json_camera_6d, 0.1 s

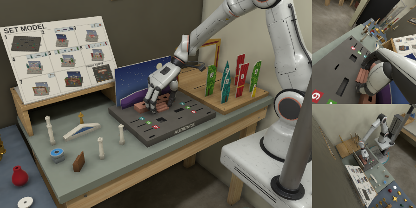R 26 8 1201, -7 83 56, -82 27 -51, 72, tips 21 21 177, 34 115 178, 9 112 178, -14 57 93, -30 55 84. Base. Camera 1436, 1 -88 -48
{"arm": {"position": [0.026, 0.008, 1.201], "rotation": [0.572, 0.490, -0.657, -0.817, 0.272, -0.509], "gripper": 0.072, "thumb": [0.021, 0.021, 0.177], "index": [0.034, 0.115, 0.178], "middle": [0.009, 0.112, 0.178], "ring": [-0.014, 0.057, 0.093], "little": [-0.030, 0.055, 0.084]}, "base": [0.000, 0.000, 0.000]}

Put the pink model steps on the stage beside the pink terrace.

{"arm": {"position": [0.026, -0.001, 1.196], "rotation": [0.573, 0.491, -0.657, -0.817, 0.272, -0.509], "gripper": 0.071, "thumb": [0.021, 0.021, 0.177], "index": [0.034, 0.113, 0.178], "middle": [0.009, 0.112, 0.178], "ring": [-0.014, 0.057, 0.094], "little": [-0.029, 0.055, 0.084]}, "base": [0.000, 0.000, 0.000]}
